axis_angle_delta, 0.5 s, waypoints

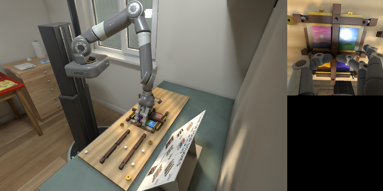R 505 -96 63, 2 -1 -100, -37 -93 0, 10, tips 0 -20 158, 30 95 176, 0 14 160, -30 94 176. Base. Camera 622 -885 729, -15 83 -54, 98 19 1

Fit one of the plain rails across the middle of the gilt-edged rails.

position: 0.0 0.0 -0.4; rotation: -0.51 -0.86 0.02 0.5; gripper: 0.0; thumb: 0.0 0.6 -0.3; index: 0.0 0.0 0.0; middle: 0.0 -0.8 -0.4; ring: 0.0 0.0 0.0
base: 0.0 0.0 0.0
